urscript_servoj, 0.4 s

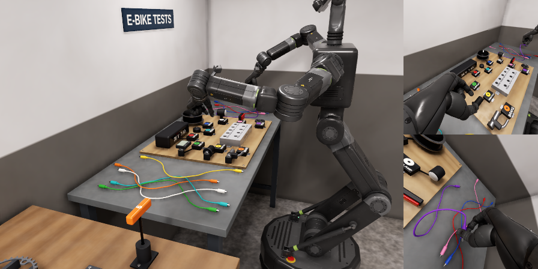R joints -44 115 26 112 69 -54 54, 430 -406 972, -20 -18 -96, 98 -12 -18, 0, tips 41 40 122, 21 50 122, 6 44 73, -10 40 65, -21 39 59. L joints 54 72 -40 77 121 -81 -18, 438 399 1062, -29 -49 -82, -87 50 1, 10, tips 15 -29 125, 15 -64 126, 6 -44 74, -10 -40 66, -21 -39 60. Torso joints 337. Base. Camera 21 1519 1421, 35 -87 -35, -93 -36 -2
servoj([-0.7626, 2.0151, 0.4555, 1.9583, 1.1983, -0.9439, 0.9359]) # right
rq_move(255) # right
set_thumb([0.041, 0.040, 0.122]) # right
set_index([0.021, 0.050, 0.122]) # right
set_middle([0.006, 0.044, 0.073]) # right
set_ring([-0.010, 0.040, 0.065]) # right
set_little([-0.021, 0.039, 0.059]) # right
servoj([0.9378, 1.2648, -0.7054, 1.3476, 2.1190, -1.4224, -0.3169]) # left
rq_move(228) # left
set_thumb([0.015, -0.029, 0.125]) # left
set_index([0.015, -0.064, 0.126]) # left
set_middle([0.006, -0.044, 0.074]) # left
set_ring([-0.010, -0.040, 0.066]) # left
set_little([-0.021, -0.039, 0.060]) # left
set_torso([0.337])
set_base([0.000, 0.000, 0.0000])

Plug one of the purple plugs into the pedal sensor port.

servoj([-0.9625, 2.1225, 0.4436, 1.9634, 1.2343, -0.8761, 0.9614]) # right
set_thumb([0.032, 0.046, 0.122]) # right
set_index([0.021, 0.046, 0.121]) # right
set_ring([-0.010, 0.040, 0.064]) # right
set_little([-0.021, -0.039, 0.059]) # left
set_base([0.000, 0.000, 0.0002])
